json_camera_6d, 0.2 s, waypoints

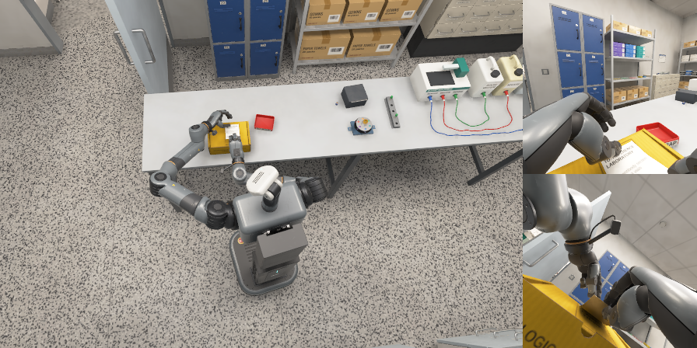R -152 -193 1816, -10 -61 78, -4 -78 -62, 0, tips 17 39 122, 24 51 124, 6 52 124, -14 43 57. L -178 -289 1850, 65 11 75, -9 99 -7, 26, tips 17 -25 124, 25 -68 124, 6 -68 124, -13 -40 67. Base. Camera 2639, 3 -38 -93
{"right": {"position": [-0.152, -0.193, 1.816], "rotation": [-0.994, 0.096, -0.056, -0.041, -0.785, -0.618], "gripper": 0.000, "thumb": [0.017, 0.039, 0.122], "index": [0.024, 0.051, 0.124], "middle": [0.006, 0.052, 0.124], "ring": [-0.014, 0.043, 0.057]}, "left": {"position": [-0.178, -0.289, 1.850], "rotation": [0.757, 0.022, -0.654, -0.086, 0.994, -0.066], "gripper": 0.026, "thumb": [0.017, -0.025, 0.124], "index": [0.025, -0.068, 0.124], "middle": [0.006, -0.068, 0.124], "ring": [-0.013, -0.040, 0.067]}, "base": [0.000, 0.000, 0.000]}

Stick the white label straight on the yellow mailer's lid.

{"right": {"position": [-0.153, -0.190, 1.820], "rotation": [-0.994, 0.097, -0.055, -0.042, -0.786, -0.617], "gripper": 0.000, "thumb": [0.020, 0.053, 0.117], "index": [0.023, 0.040, 0.119], "middle": [0.006, 0.047, 0.122], "ring": [-0.013, 0.042, 0.057]}, "left": {"position": [-0.163, -0.288, 1.860], "rotation": [0.754, 0.028, -0.656, -0.094, 0.993, -0.066], "gripper": 0.026, "thumb": [0.016, -0.026, 0.124], "index": [0.025, -0.068, 0.125], "middle": [0.006, -0.068, 0.125], "ring": [-0.013, -0.040, 0.067]}, "base": [0.000, 0.000, 0.000]}
